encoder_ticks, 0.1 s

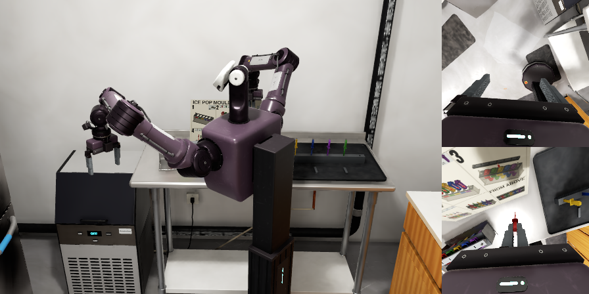R joints -12 135 -13 88 -66 47 -17, 394 -521 260, -4 0 -100, -92 -39 4, 6. L joints -19 137 28 106 -78 39 128, 443 371 281, 1 3 -100, -3 -100 -3, 110. Torso joints 807. Base. Camera -862 1240 1067, 58 -70 -42, -77 -64 0
1916,3585,1903,3047,1297,2578,1858,6,1832,3612,2368,3255,1157,2494,3508,110,807,0,0,2048

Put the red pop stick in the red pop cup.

1947,3566,1857,3018,1306,2585,1815,0,1846,3630,2408,3300,1148,2507,3561,110,807,36,50,2123
